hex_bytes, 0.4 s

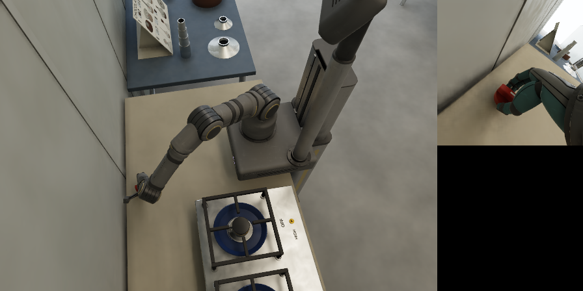R -331 1157 467, -25 97 -6, -23 0 97, 33, tips 13 16 104, 18 62 105, 4 61 105. Base. Camera 1181, -2 87 49, 100 2 0

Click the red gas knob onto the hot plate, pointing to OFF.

7F55155D18D58034DEC658058217F47FD7EF7F47FC7EF7FB800800800
